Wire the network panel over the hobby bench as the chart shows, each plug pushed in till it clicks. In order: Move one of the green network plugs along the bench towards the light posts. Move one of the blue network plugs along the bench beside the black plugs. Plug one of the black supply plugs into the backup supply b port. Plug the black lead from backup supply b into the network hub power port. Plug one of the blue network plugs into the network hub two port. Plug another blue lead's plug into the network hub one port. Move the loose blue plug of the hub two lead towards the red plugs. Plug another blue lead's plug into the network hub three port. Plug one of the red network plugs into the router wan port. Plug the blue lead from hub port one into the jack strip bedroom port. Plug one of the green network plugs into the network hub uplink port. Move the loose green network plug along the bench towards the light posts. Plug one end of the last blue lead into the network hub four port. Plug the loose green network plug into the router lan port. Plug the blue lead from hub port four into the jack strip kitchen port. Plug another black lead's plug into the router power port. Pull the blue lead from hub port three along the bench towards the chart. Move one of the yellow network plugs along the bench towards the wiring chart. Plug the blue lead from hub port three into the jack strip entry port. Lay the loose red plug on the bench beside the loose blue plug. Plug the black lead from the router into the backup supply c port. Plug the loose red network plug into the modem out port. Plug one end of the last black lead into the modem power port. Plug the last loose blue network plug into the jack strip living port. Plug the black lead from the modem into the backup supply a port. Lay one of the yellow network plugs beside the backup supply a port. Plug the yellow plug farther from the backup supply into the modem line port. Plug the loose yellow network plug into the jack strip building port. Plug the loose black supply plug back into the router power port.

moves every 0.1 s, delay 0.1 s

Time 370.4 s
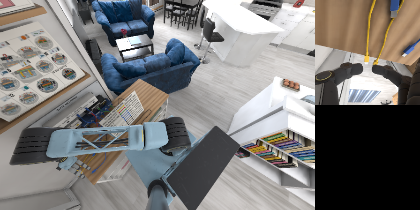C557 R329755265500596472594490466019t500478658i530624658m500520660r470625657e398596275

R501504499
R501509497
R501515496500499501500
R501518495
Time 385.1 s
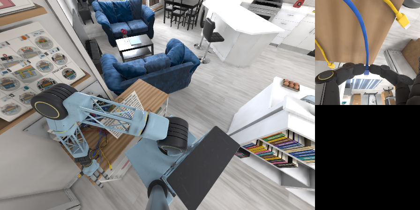C557 R369753253489591461590492456007t500482658i530623658m500513660r470626656e403582313

R496461520502508500500
R494456529502511500500
R493453534501513500500
R494454536501514500500
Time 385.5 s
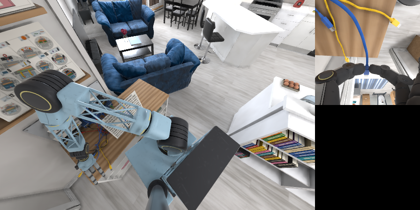C557 R366735265483592465582493443007t500482658i530623658m500513660r470626656e411563313

R494456539501516500500e528458505
R493459541500517501500e528463509
R493461544500517501500e528466508
R494462545500518501500e528468506
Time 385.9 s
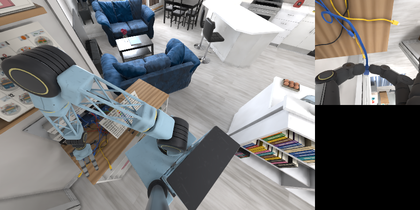C557 R363716282474592471565494424007t500482658i530623658m500513660r470626656e424546316

R495465546500519501500e527471507
R495467548500519502500e526474506
R495469550500520502500e525477507
R497471550499521502500e524480507
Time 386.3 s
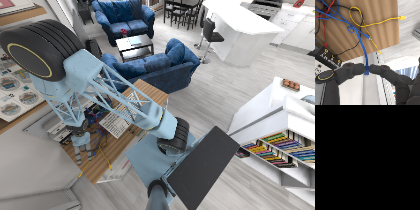C557 R361701304464591479540495408007t500482658i530623658m500513660r470626656e436534319

R498474552499521502500e523483508
R499477553500521502500e521486508
R501480555500522501500e518488508
R503483555500523501500e516490509
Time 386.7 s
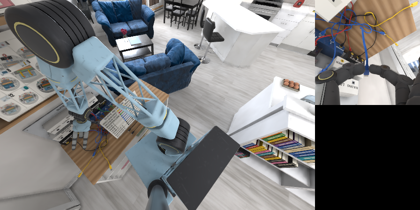C557 R361691327457590491509494401007t500482658i530623658m500513660r470626656e445527323

R506488556501523501500
R508493557501522500500
R509498557501522500500
R510503558501521499500
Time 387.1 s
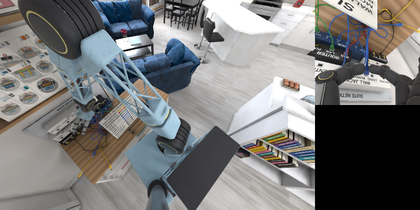C557 R364688352456590506475494403007t500482658i530623658m500513660r470626656e448526327

R508510556502520499500
R506517556502518499500
R497522548502515499500
R492524543502511499500
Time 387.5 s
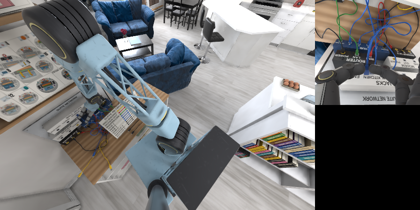C557 R366695376461590519450496414007t500482658i530623658m500513660r470626656e442532331

R489522533502507499500
R487518522501504500500
R488513512501502500500
R491508507
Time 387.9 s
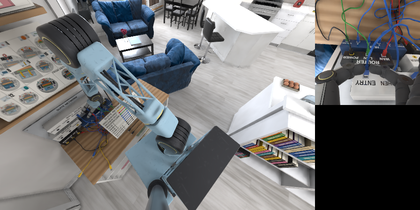C557 R362703386463590523443498418007t500482658i530623658m500513660r470626656e437540337

hold
R499500501
hold
hold
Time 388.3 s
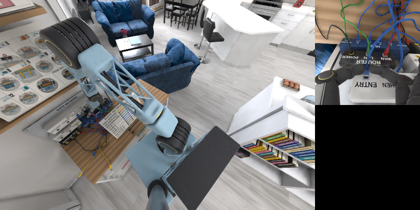C557 R360704387463590523443498418007t500482658i530623658m500513660r470626656e435542338

hold
hold
hold
hold
hold
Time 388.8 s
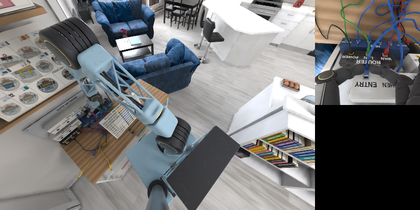C557 R360704387463590523443498418007t500482658i530623658m500513660r470626656e435542338

R499501500
R497501502
R495499503499500499500
R495498505
R496497506
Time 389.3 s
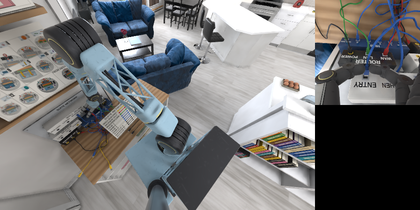C557 R359704388464590523443498418007t500482658i530623658m500513660r470626656e440543347

R496499503e503502508
R495500501500499501500e501503505
R495501503499497501500e508505517
R496501505497496502500
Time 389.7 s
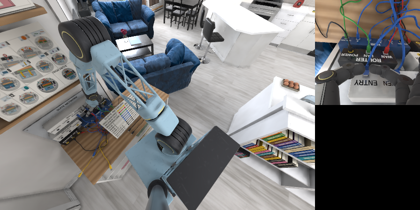C557 R357704390464590523444498417007t500482658i530623658m500513660r470626656e442545353

R496500505497497502500
R494499503499498501500
R494499503
R493500504
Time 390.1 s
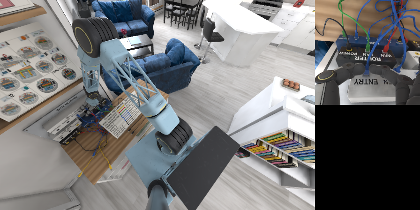C557 R356704391461590519447495415008t500482658i530623658m500513660r470626656e446546359

R492501505
R492501506i500503497
R493501504499499500500
hold
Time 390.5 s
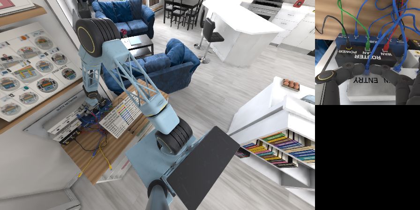C557 R354704392461590518447495415008t500482657i530624657m500514660r470626656e447548362

hold
Rm500488494
R498500501t500504498m500494497
R502500499500500501500t500501500m500499500
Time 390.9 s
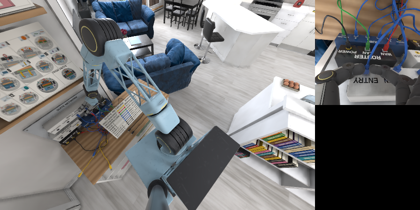C557 R354704392461590518447494415008t500482657i530626655m500514660r470626656e447548363

R505498495501501500500t500499500m500501500
R508495492502502500500
R510491490502502500500t500498500m500502500
R511489487502503499500t500496500i500499501m500504500
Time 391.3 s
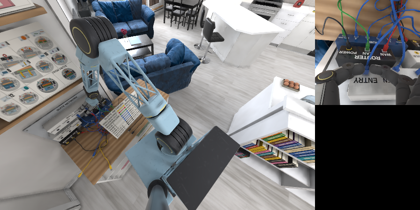C557 R357702389460590520446495416009t500482657i530626655m500514660r470626656e442542349

R513489487501504499500m500505500r500499501
R512487483501504499500
R513481475501506499500i500499501
R513477466501508499500r500499501
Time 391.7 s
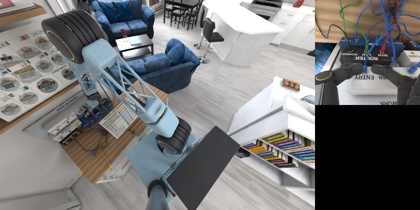C557 R362697382462590523442496419017t500478657i530625656m500519660r470626656e440535332

R511477459500511499500e507478455
R507479449500515498500e511480461
R501483442499518498500e509484466
R494489438499520497500e502492471
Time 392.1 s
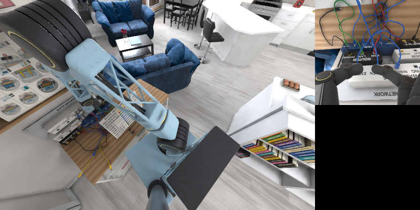C557 R366686363468590530427497431018t500478657i530625656m500520660r470625657e443526313

R489497437497521496500
R485505438496521496500
R483511441494521495500
R482517443492522495500
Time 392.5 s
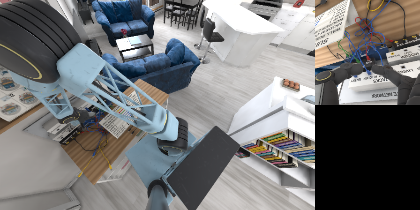C557 R361686337482593533409498458018t500478657i530625656m500520660r470625657e438528304

R481524448491523496500
R481531454490524496500
R482538461489525497500
R484544469488525498500
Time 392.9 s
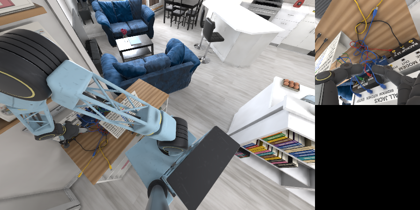C557 R353697315499597524400501493018t500478657i530625656m500520660r470625657e424542303

R487550479489525498500
R489555489490525499500
R489558499491523500500
R489560508491520500500
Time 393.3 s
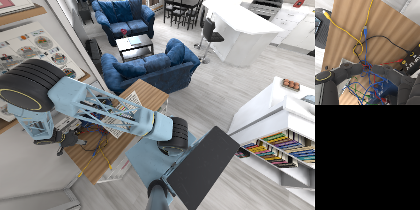C557 R349717306508599510404505526018t500478657i530625656m500520660r470625657e414557307

R490558516492517500500
R490554520494514501500
R490546520495510501500
R492536518496506501500
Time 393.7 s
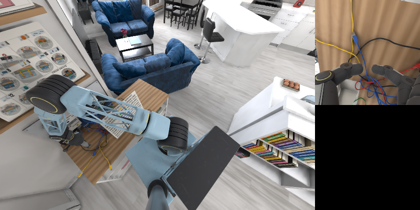C557 R344744311510599495415511551018t500478657i530625656m500520660r470625657e404584320

R495526515497504501500
R497516510e499516514
R499508505500501501500
R499503503500501501500
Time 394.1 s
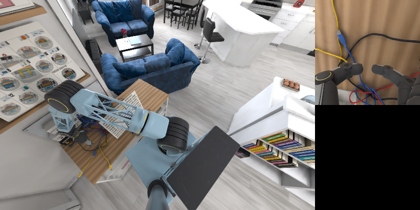C557 R341754316510599491418513555018t500478657i530625656m500520660r470625657e402592326

R500501501
hold
hold
R500502503
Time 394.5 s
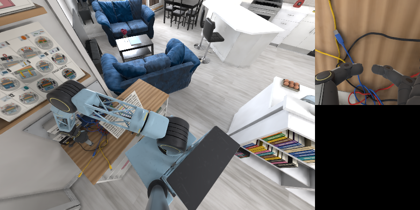C557 R341755317509599491418513556018t500478657i530625656m500520660r470625657e402593326

R500504506
R500507510
R499510512
R499511513
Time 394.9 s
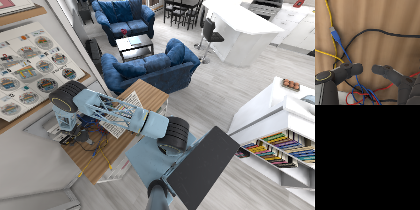C557 R341758320509599491418513556018t500478657i530625656m500520660r470625657e402596328

R499511513
R499511510
R499511507
R498508504
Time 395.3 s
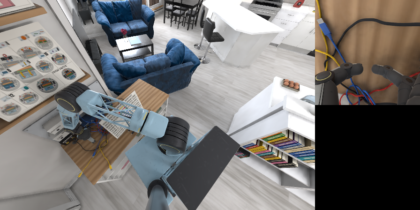C557 R340763325509599491418513556018t500478657i530625656m500520660r470625657e402601331

R500505502
R500502501
R501500500r500502498
R503499497
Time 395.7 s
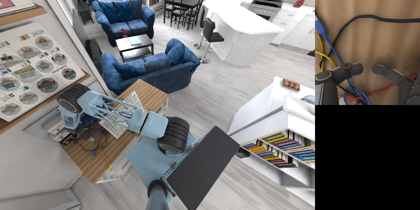C557 R340764325509599491418513556018t500478657i530625656m500520660r470625657e402602331

R506499494499500500500
R512498489498499500500r500499500
R517498485498499500500
R520497482497499499500r500501499
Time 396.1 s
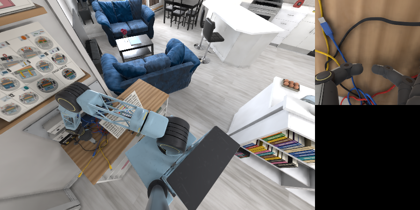C557 R345764321509599489417513555018t500478657i530625656m500520660r470623659e402599330

R521497481r500502498
R520498481497499499500r500503497
R521498480497499498500r500504496
R520497481497499498500r500503497
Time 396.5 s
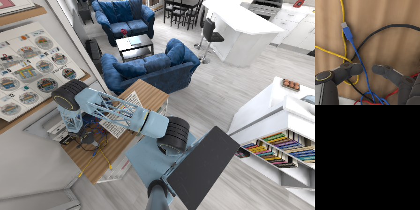C557 R353763312511598486417516553018t500478657i530625656m500520660r470623659e403594330

R520498481r500504496
R521498481498499499500
R521498481497499499500
R520497483498499498500r500505494
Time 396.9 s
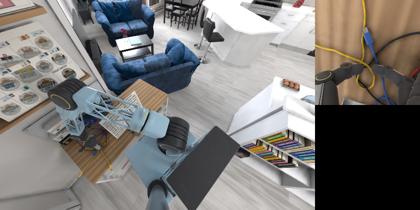C557 R362762304512598483416519551018t500478657i530625657m500520660r470624658e404590328

R518498485498500498500r500506494
R514499487r500505494
R509499492499500499500r500503497
Rr500501499
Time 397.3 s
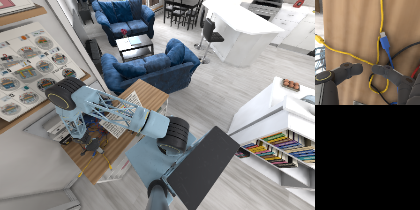C557 R368761298514597482416521551018t500478657i530625657m500520660r470625657e404588327

R501500499
hold
Rr500501499
Rr500501498
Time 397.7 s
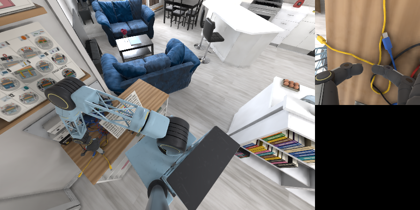C557 R369761298514597481416521551018t500478657i530625657m500520660r470624657e404588327

R500499500
R500496500500500500500
R499492501501501501500r500503497
R494484502503503502500r500504496
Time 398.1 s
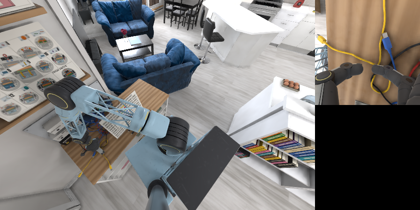C557 R368759298513598482417520551018t500478657i530625657m500520660r470621660e404586326

R489477503505506503500r500503497
R478477505509512504500
R467480508512516504500r500503497
R459488508514518503500r500503497
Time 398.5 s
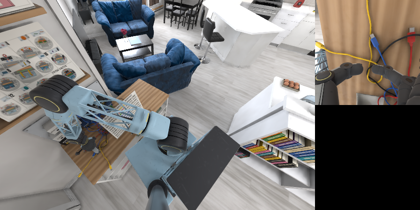C557 R359750301506600492425509566018t500478657i530625657m500520660r470620661e404577313

R456496508514518503500r500503497
R457503507512515503500r500503497e489520455
R462508507509512502500r500503497e490525467
R470512507507509501500r500503497e491527475
